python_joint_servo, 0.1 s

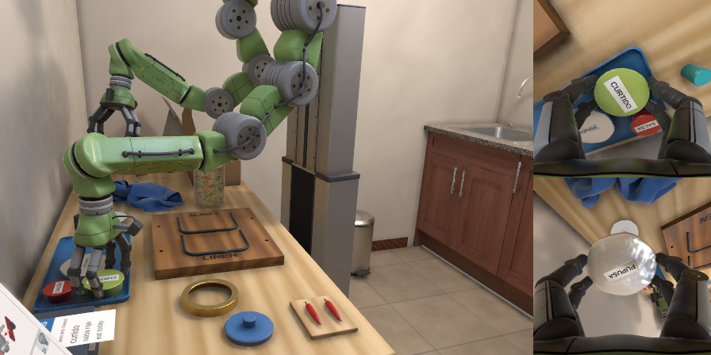R joints 12 -28 69 83 80 -148 -82, 463 -199 227, 23 27 -94, -76 64 0, 92, tips 19 -55 147, 18 53 147, -18 52 147, -18 -54 147. L joints 6 11 26 56 143 114 6, 550 249 27, 0 -1 -100, 64 77 0, 64, tips 18 40 146, 18 -40 147, -18 -40 146, -18 40 147. Torso joints 847. Base. Camera 594 1043 460, -44 -86 -28, -89 45 2
right.servo_j([0.210, -0.494, 1.207, 1.454, 1.395, -2.582, -1.436])
right.gripper.move(0.092)
right.move_thumb(0.019, -0.055, 0.147)
right.move_index(0.018, 0.053, 0.147)
right.move_middle(-0.018, 0.052, 0.147)
right.move_ring(-0.018, -0.054, 0.147)
left.servo_j([0.112, 0.192, 0.462, 0.978, 2.488, 1.994, 0.102])
left.gripper.move(0.064)
left.move_thumb(0.018, 0.040, 0.146)
left.move_index(0.018, -0.040, 0.147)
left.move_middle(-0.018, -0.040, 0.146)
left.move_ring(-0.018, 0.040, 0.147)
torso.move(0.847)
base.move(0.000, 0.000, 0.000)

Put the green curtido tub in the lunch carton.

right.servo_j([0.210, -0.494, 1.209, 1.454, 1.396, -2.583, -1.435])
right.gripper.move(0.077)
right.move_thumb(0.019, -0.045, 0.147)
right.move_index(0.018, 0.036, 0.147)
right.move_middle(-0.018, 0.036, 0.146)
right.move_ring(-0.018, -0.037, 0.147)
left.servo_j([0.112, 0.192, 0.462, 0.978, 2.488, 1.995, 0.101])
left.gripper.move(0.047)
left.move_thumb(0.018, 0.031, 0.146)
left.move_index(0.018, -0.026, 0.145)
left.move_middle(-0.018, -0.026, 0.144)
left.move_ring(-0.018, 0.027, 0.144)
